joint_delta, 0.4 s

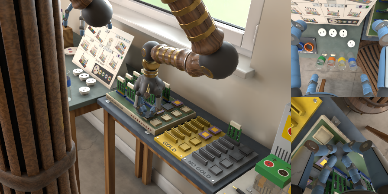R joints 55 40 -120 96 35 -76 -9, 473 -102 31, 0 1 -100, 31 95 1, 26, tips 0 -23 177, 25 -1 178, 0 22 178, -23 0 178. L joints -47 43 84 111 -44 -107 67, 597 346 297, 3 2 -100, 49 -87 0, 195, tips 0 110 179, 110 0 179, 0 -110 179, -110 0 179. Torso joints 592. Base. Camera -545 -709 791, 74 45 -50, 55 -84 5

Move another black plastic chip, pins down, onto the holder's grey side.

R500502501508502492503485t500518489i469501481m500469480r531500480 L499499501502501500500500 B500500500
